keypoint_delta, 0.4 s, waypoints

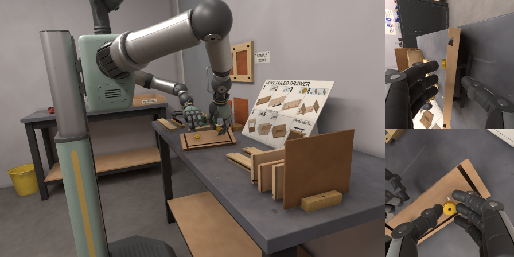R 96 256 1088, -3 84 53, 91 24 -33, 18, tips 0 -19 145, 23 13 147, 0 17 147, -23 13 147. L -8 269 1155, 16 49 -86, -9 87 49, 35, tips 0 27 145, 23 -26 147, 0 -26 146, -23 -26 147. Base. Camera 1141, -2 22 97, 100 7 0

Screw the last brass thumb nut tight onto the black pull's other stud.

R500500500514504495486496505t500502500i500501500m500496499r500501500 L508514476498498499498506503t500495499i500502500m500500500r500502500 B500500500
